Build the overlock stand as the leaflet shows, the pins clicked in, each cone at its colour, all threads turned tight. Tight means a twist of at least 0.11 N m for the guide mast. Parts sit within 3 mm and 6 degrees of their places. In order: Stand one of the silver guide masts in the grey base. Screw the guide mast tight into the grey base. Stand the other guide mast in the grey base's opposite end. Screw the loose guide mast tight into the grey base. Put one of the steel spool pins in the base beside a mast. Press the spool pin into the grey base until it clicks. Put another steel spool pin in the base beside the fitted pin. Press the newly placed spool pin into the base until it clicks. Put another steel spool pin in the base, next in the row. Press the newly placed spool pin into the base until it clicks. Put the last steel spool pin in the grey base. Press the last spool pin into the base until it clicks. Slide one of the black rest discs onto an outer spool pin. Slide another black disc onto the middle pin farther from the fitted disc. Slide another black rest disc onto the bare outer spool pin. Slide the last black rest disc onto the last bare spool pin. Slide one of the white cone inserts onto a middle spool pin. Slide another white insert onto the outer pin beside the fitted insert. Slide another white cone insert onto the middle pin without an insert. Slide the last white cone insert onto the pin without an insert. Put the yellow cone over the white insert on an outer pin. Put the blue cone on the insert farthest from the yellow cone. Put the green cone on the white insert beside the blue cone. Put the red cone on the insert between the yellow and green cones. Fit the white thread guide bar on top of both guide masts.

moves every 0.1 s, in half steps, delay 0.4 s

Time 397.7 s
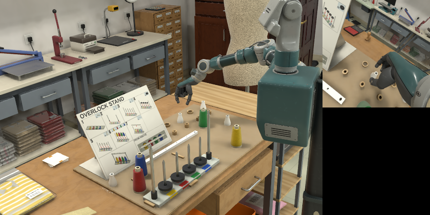C524 R518698721485596478415499553023t515521624i515573625m506544574r490540566l479539559e612625678

hold
hold
hold
hold
hold
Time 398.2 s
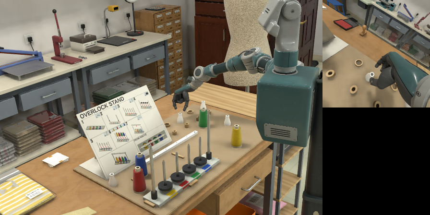C524 R513710729486597479416500555023t515521624i515573625m506544574r490540566l479539559e599633676

hold
R501496494
hold
R501496494
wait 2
R501506496
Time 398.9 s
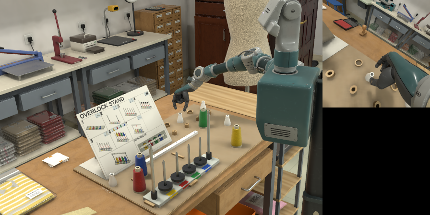C524 R514710729486597479416500555023t515521624i515573625m506544574r490540566l479539559e598633676

R499516496500500502500
R499526496
R501530496
R501528496
R501520496
R503510495
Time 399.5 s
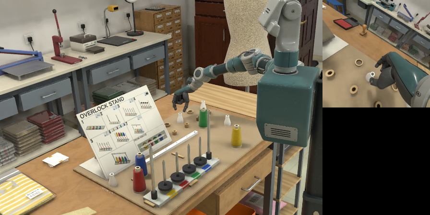C524 R513712729485597479416499555023t515521624i515573625m506544574r490540566l479539559e598635675

R501500494
hold
Rt500502500i500499500
Rt500504500i500497500
Rt500504500
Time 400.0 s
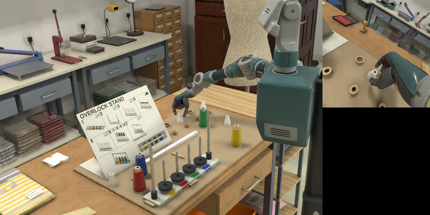C524 R513718729485596478416499555023t515521624i515573625m506544574r490540566l479539559e595640674

Rt500504500i500497500
Rt500503500i500497500
Rt500503500
Rt500503500i500497500
Rt500503500i500497500
Rt500504500
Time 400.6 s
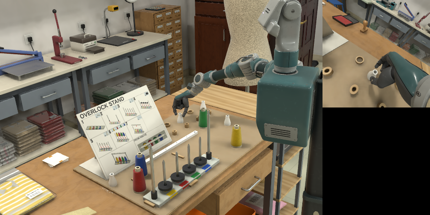C524 R513718729485596479416499555017t515525624i515570625m506544574r490540566l479539559e595640674

Ri500497500
Rt500503500i500497500
Rt500503500i500497500
Rt500503500i500497500
Rt500504500i500497500
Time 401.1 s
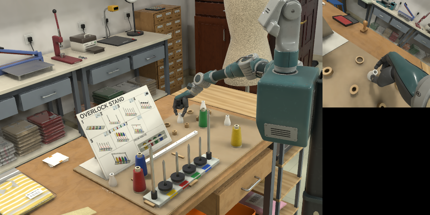C524 R513718729485596479416499555010t516530624i516566625m506544574r490540566l479539559e595640674

Rt500502499i500498499
Rt500507498i501493498m500500498r500500498l500500499
Rt501512496i502488496m500500497r500500497l500500497
Rt501513496i502488496m500500497r500500497
Rt501513496i501488496m500500497r500500497l501500497
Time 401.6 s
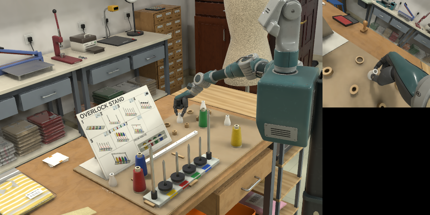C524 R513718729485596479416499555005t516533625i516563625m506544574r490540566l479539559e595640674

Rm500500497r500500497
Rm500500497r500500497l501501498
Rt502513496m500500497r500500497l500500498
hold
Rm500500497r500501497l500500498
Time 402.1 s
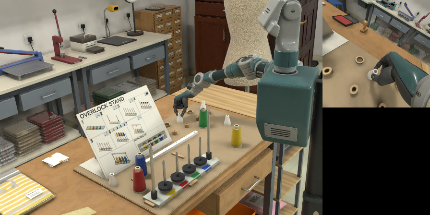C524 R513718729485596479416499555004t515534624i515562625m506544570r490540562l479539556e595640674

hold
Rm500500497l500501498
R503496497
Rm500501498r500501499l500501499
hold
hold
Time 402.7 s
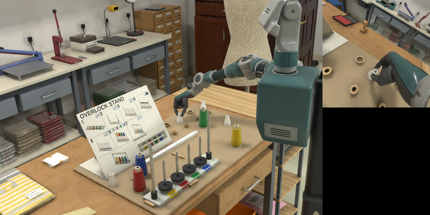C524 R513718729485596479416499555004t515534624i515562625m507544565r490541557l479540552e595640674

R502478492r499502499l500501500
R501458488500498500500
R500444467500494500500
R500442438500492500500
R499442416500490500500
R496448403500488500500
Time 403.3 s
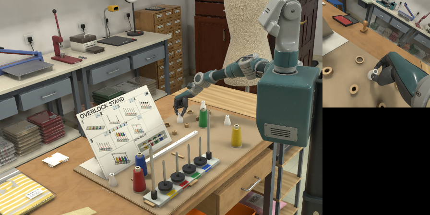C524 R513717729485596478416499555004t515534624i515562625m507545563r490542556l478541551e596639674

R494456396500486500500
R494462394500484500500
R497466392498484500500
R495466392498484500500
R495468392498482500500
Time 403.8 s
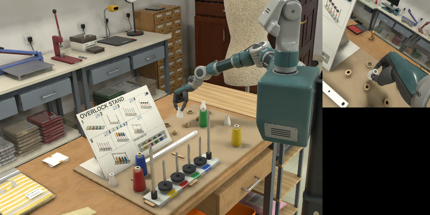C524 R513703713486597478412499548004t515534624i515562625m507545563r490543556l478542551e608626677

R495470390500482500500
R495472390500482500500
R493474389498482500500
R493476389498482500500
R493476389500482500500
